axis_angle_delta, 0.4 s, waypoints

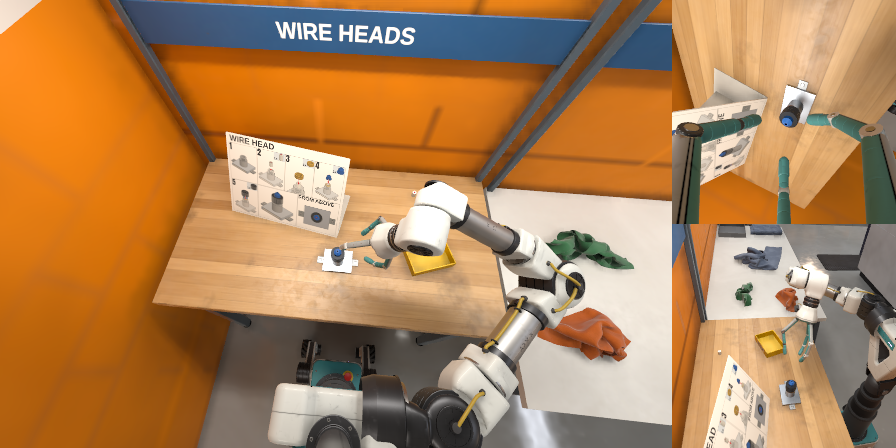R 433 -39 190, 26 37 -89, -94 30 -15, 70, tips 0 -41 199, 36 21 200, -36 21 200. Base. Head 5 62. Camera 125 -3 904, 46 4 -88, 9 -100 -1

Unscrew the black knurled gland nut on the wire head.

position: -0.9 3.2 -2.5; rotation: -0.10 0.29 -0.95 35.8; gripper: 7.0; index: 0.0 0.0 0.0; middle: 0.0 0.0 0.0
base: 0.0 0.0 0.0
